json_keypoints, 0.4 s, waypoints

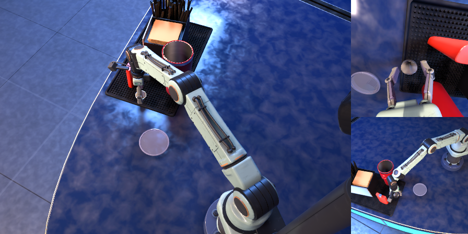R 150 -509 1104, 0 0 -100, -25 -97 0, 53. Camera 245 156 2028, -17 -50 -85, -96 29 2
{"arm": {"points": [149.5, -509.1, 1224.4, 159.3, -473.4, 1104.6, 140.7, -544.0, 1104.2]}}

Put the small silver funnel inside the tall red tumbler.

{"arm": {"points": [149.5, -509.0, 1217.1, 159.3, -473.4, 1097.2, 140.7, -544.0, 1097.0]}}
